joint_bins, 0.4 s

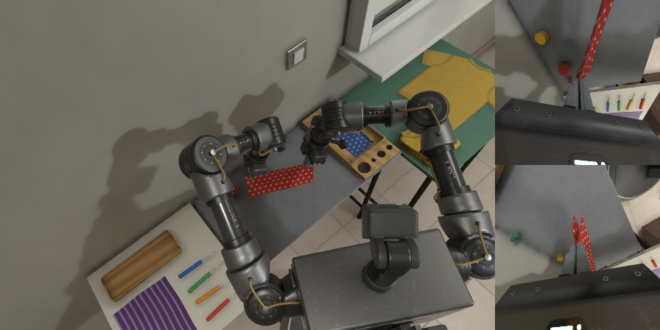R joints 109 5 -102 89 -64 20 89, 524 34 974, 0 25 -97, -100 0 0, 2. L joints 123 16 -127 103 -73 23 -102, 523 234 974, 0 25 -97, -100 0 0, 2. Torso joints 673. Base. Camera -92 217 2083, 51 2 -86, -17 -98 -12

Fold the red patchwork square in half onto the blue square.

128 127 128 127 128 128 128 2 128 129 128 128 128 128 128 2 128 163 124 80
